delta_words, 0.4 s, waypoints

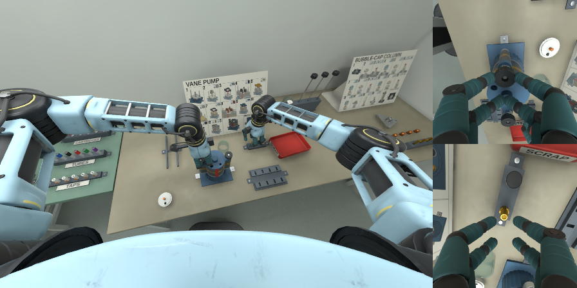R 172 592 402, 0 100 0, 45 0 -89, 22, tips 18 -19 131, 19 19 131, -19 19 131, -19 -20 131. L -44 496 253, 13 99 2, -14 0 99, 24, tips 19 20 130, 19 -20 130, -19 -7 126, -19 6 126. Base. Head 0 57. Camera 1447, 0 84 54, 100 0 0

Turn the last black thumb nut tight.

R left 1 tipaway 0t500500500i500500500m500500500r500500500 L left 10 near 18 cw 67 close 15t500489497i500519493m500504498r500496498 B500501500 E500500
